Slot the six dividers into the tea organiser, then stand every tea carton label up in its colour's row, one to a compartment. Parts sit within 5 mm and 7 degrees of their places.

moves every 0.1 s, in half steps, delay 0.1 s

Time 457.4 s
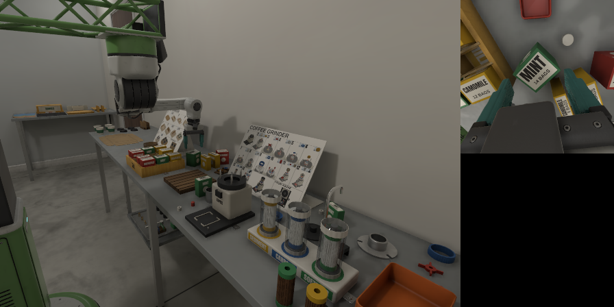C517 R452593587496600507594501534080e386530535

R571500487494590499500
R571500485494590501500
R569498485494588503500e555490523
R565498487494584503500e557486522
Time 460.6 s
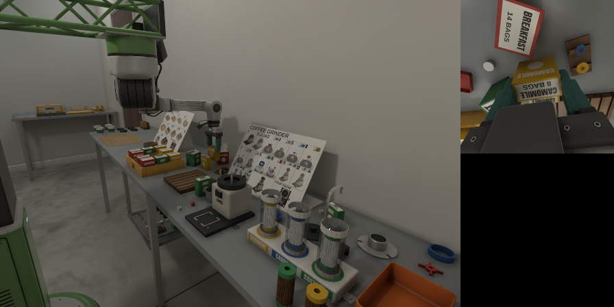C517 R479593581500600500566500425065e407528543

R436418500500548500500e444476487
R408452501500568500500
R390480501498582500500
R381496500498590500500
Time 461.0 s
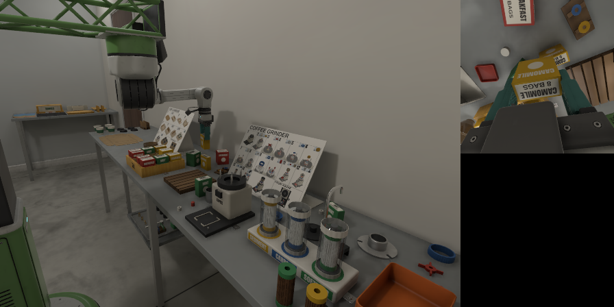C517 R464579582500600500533500406065e395522541

R379500500500592500500
R379500500500592500500e419490452
R381500500500590500500e425482451
R386500501500588500500
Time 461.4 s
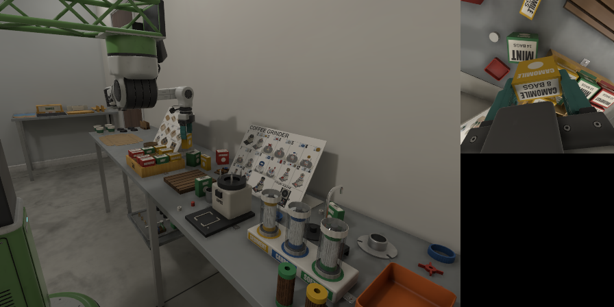C517 R439578582500600500468500405065e377521531

R392502501500584500500
R418508500500564502500
R448518499500540502500
R476514500500520500500
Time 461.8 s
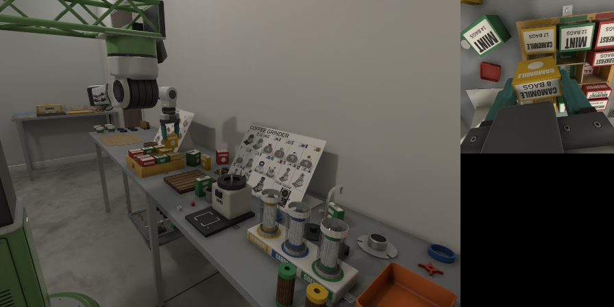C517 R419580582500600500425500434065e364520522

hold
hold
R502500500
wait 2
R500526500
